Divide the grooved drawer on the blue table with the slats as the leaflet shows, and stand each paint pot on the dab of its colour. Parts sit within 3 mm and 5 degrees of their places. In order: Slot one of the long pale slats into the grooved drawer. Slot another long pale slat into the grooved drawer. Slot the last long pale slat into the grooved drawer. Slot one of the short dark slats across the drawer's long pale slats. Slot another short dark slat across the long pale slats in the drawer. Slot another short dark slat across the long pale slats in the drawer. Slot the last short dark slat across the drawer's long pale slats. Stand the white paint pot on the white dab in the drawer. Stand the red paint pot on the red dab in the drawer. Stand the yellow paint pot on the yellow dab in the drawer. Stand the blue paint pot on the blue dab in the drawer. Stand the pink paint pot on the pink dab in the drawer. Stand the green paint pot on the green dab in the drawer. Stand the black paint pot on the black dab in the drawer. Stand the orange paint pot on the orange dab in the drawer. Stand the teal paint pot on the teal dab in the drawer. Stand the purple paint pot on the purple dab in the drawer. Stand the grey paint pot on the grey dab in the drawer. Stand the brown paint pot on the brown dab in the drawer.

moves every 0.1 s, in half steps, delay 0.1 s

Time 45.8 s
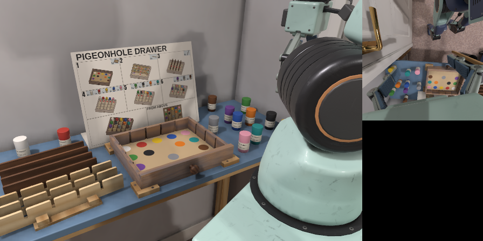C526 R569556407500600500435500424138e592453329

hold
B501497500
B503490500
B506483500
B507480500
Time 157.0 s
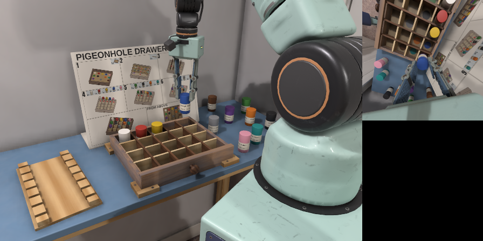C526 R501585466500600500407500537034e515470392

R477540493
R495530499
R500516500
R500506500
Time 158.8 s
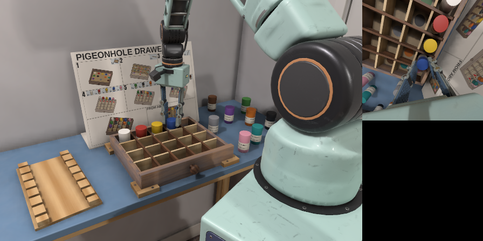C526 R496606463500600500407500537040e511479398

R500500500
hold
hold
R500488500
R500474500
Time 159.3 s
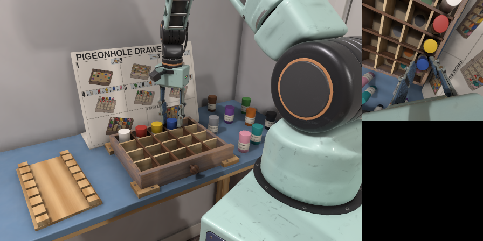C526 R495605463500600500407500537046e511479398

R506456499
R516444495500500500506
R546446487
R577460477
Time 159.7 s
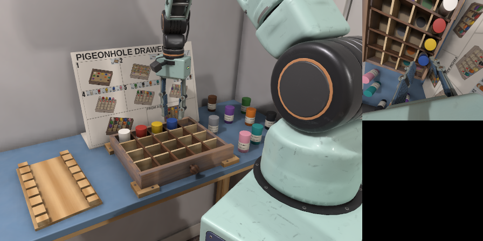C526 R498595463500600500407500537051e515471393

R598478472
R609490468
R612498466
R612500466
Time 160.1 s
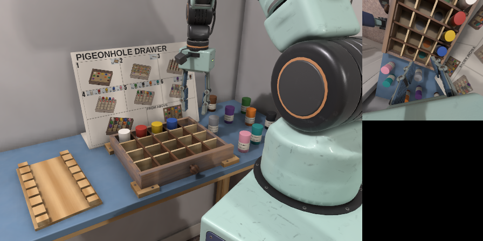C526 R520591456500600500407499537052e526462389

R612502466499500498500
R608504466
R596512471
R582522474
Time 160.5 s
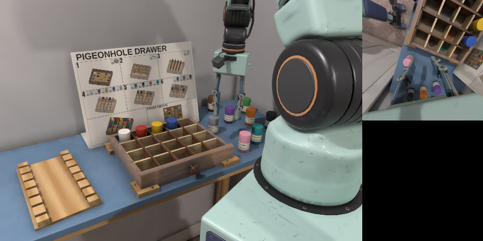C526 R544592448500600500407500537052e537459388

R552530485
R524532493
R508524498
R502514499
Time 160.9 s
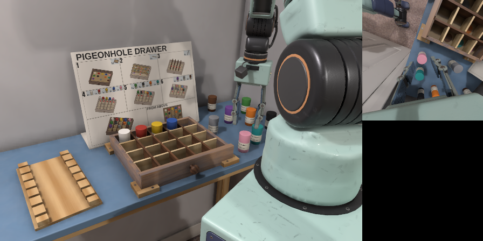C526 R554598445500600500407500537052e541461391

hold
R500502500
hold
hold
R500514500
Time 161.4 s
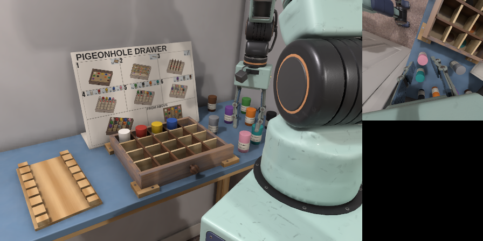C526 R554599445500600500407500537052e541461392

R500528500
R500534500
R500532500500500500489
R500522500
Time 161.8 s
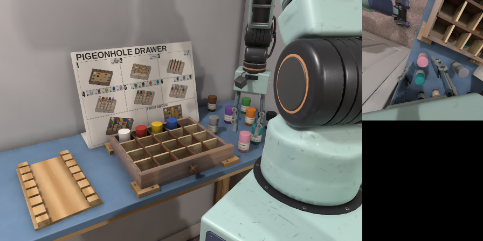C526 R554605445500600499407501537052e541465396

R498510501
hold
R500500500
R500500500500500500460
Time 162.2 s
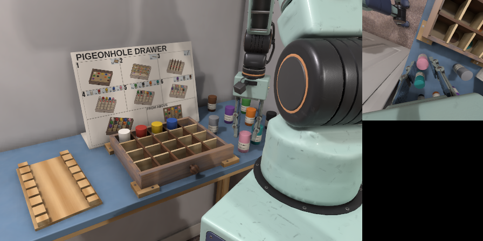C526 R554607445500600500407500537041e541466396

hold
hold
hold
hold
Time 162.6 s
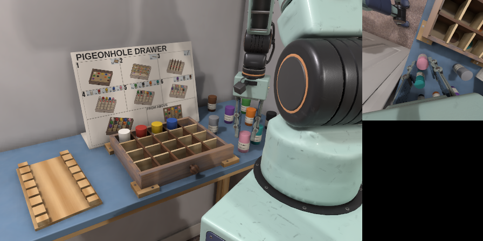C526 R554607445500600500407501537034e541466396

hold
hold
hold
R500488500
R500472500
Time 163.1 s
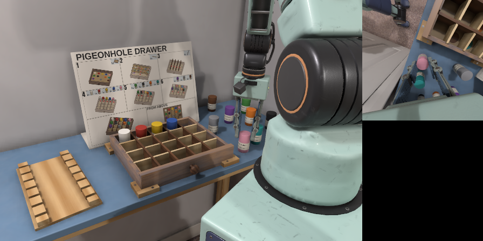C526 R554606445500600500407500537034e541465396

R500446500
R497424502
R485416509500500500500
R465424519
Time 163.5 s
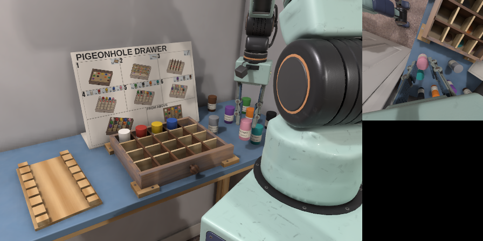C526 R552591446500600500407500537034e540458387

R435450536
R411474550
R397492557
R392498557
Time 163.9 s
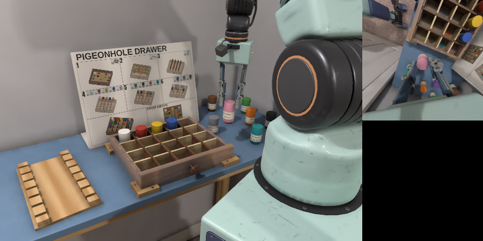C526 R535584456501600499407501537034e531460388

R392502557
R397504557
R412514548
R431526536
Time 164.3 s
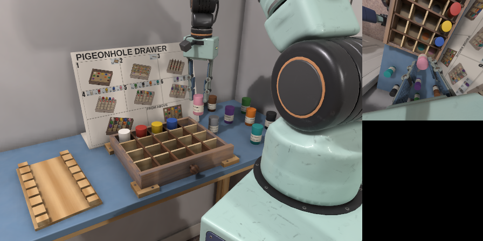C526 R513585468501600499407501537034e521469394

R462534523
R486536508
R498526501
R502516499
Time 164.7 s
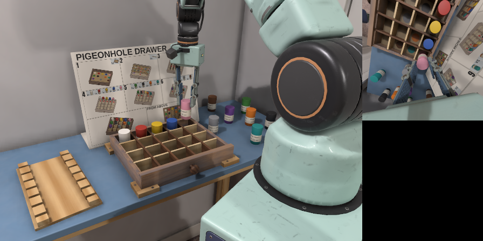C526 R507592471500600500407500537034e518474398

hold
hold
hold
R500508500
R500520500
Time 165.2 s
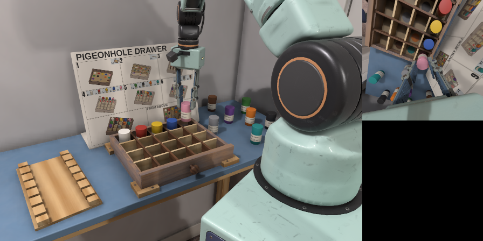C526 R508593471500600500407500537034e518475399

R500538500
R502548499
R502544499
R502532499
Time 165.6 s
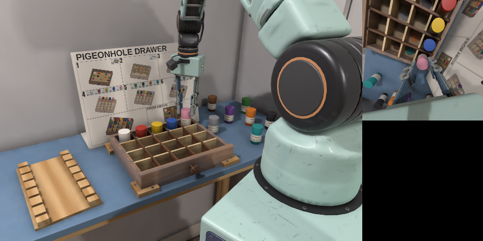C526 R508602471500600500407500537034e517480402

R502518499
R502510499500500500512
R500504500
hold
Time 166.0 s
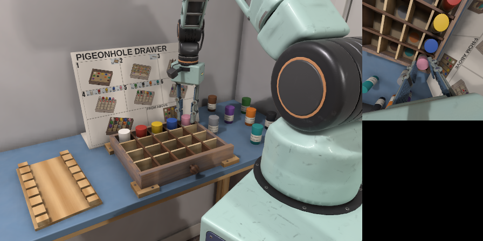C526 R508606471500600500407500537039e517481403

hold
hold
hold
R500488500
R500472500
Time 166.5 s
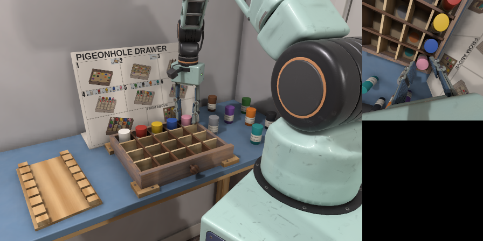C526 R508605471500600500407500537046e517480402

R505452504
R516442511503498501506
R543446533504494500500
R569460554508492498500
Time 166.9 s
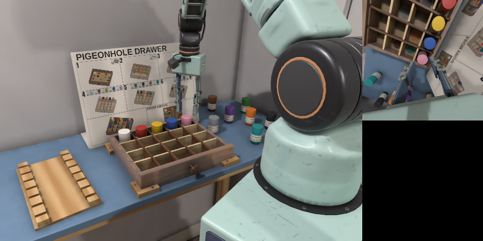C526 R510595472500600501406499535051e521475400

R588480569508490498500
R595494574510488497500
R596500575511488498500
R594500576512490497500
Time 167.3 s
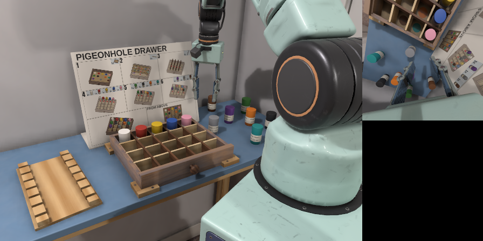C526 R530591487502600508404500528052e531479406

R597500577512490497500
R594500576512488497500
R593502575512488497500
R593504575512488497500
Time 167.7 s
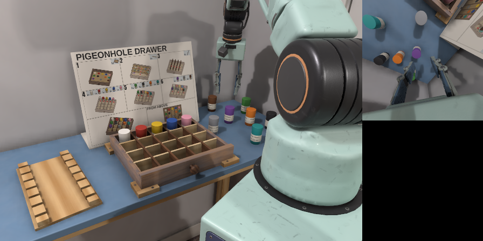C526 R551591504503599516402499519052e543489414

R588512569512490497500
R573522557511492498500
R546530538
R522534522504498500500
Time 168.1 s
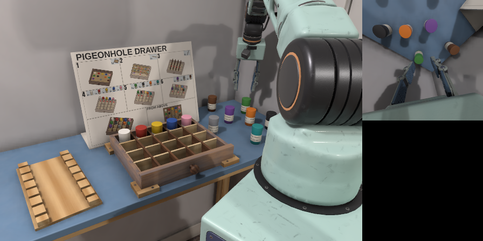C526 R569594517503597522401500512052e553502419

R505526509
R499514503
R498504501
hold
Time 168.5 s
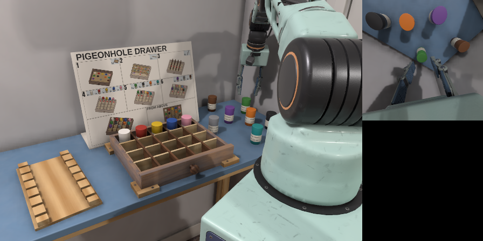C526 R570599519503597524401500512052e554505420

hold
R499514498
R501530497
R501538497
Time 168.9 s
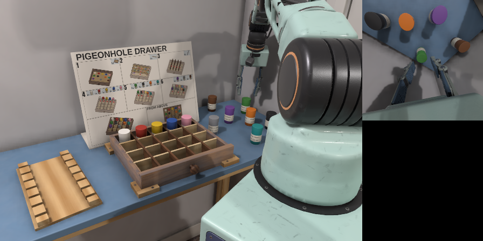C526 R570601519503597524401500512052e554506420

R499532498502498499489
R499522498
R500510500500500500500
hold
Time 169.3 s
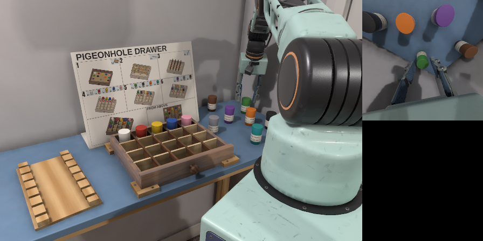C526 R570607519503597524401500511041e554508421

hold
hold
R500500500500500500460
hold
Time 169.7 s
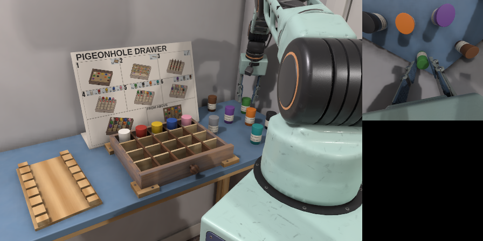C526 R570607519503597524401500511040e554508421

hold
hold
hold
hold
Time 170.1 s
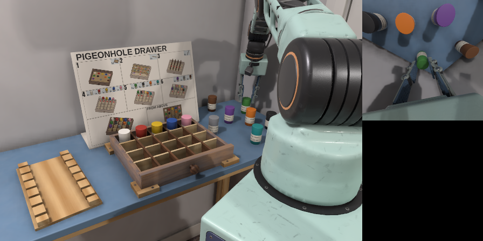C526 R570607519503597524401500511034e554508421

hold
hold
R500488500
R500472500
R498442501
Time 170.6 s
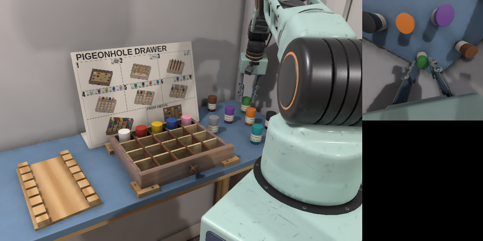C526 R570604519503597524401500511034e554507420

R496420498
R485414486
R466424471
R442448449
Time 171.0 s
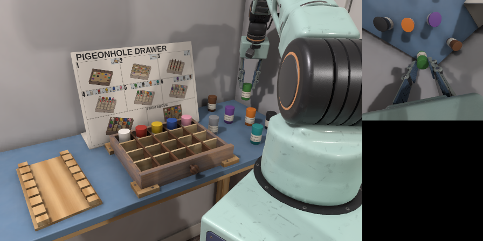C526 R567587516503597525401500511034e551493416

R420472429
R411490420
R407496418
R407500418
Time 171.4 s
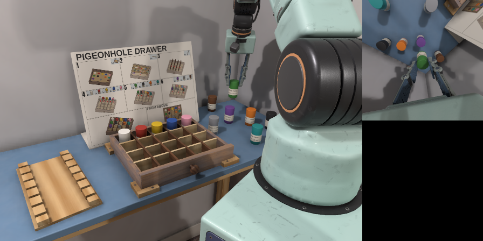C526 R548584499503597525401500511034e539475404

R408500420
R408500420
R407500418
R407500418
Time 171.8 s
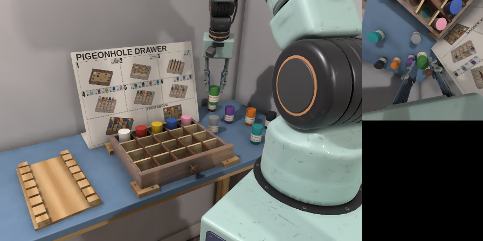C526 R527584481503597525401500511034e528465393

R407500418
R407500418
R407500418
R409500421499500498500
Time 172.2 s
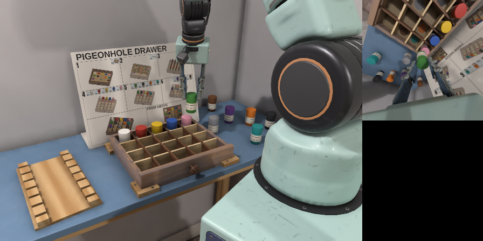C526 R507584464502597525401500511034e518459381

R407500418
R407498418
R408498420
R408502420
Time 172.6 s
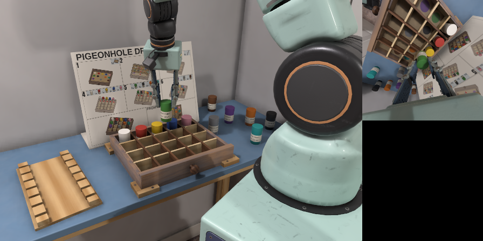C526 R486584446503597525401500511034e508457368

R409504421
R421514430
R438524446
R464534470
